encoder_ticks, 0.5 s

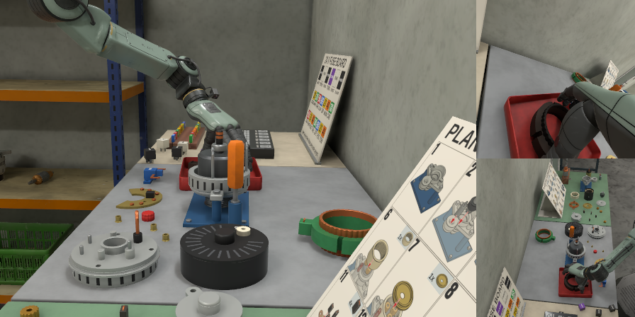R joints -15 39 29 -46 -74 105, 708 12 35, 3 -11 -99, 27 -96 11, 115, tips 19 -20 144, 27 132 145, 5 132 146, -17 133 142. Torso joints 787. Base. Camera 238 -950 323, 45 86 -25, 89 -46 2
1881,2493,2377,1526,1212,3243,115,19,-20,144,27,132,145,5,132,146,-17,133,142,787,0,0,2048

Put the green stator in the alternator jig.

1908,2415,2625,1549,1105,3108,115,19,-21,143,27,135,143,5,135,144,-17,135,141,787,0,0,2048
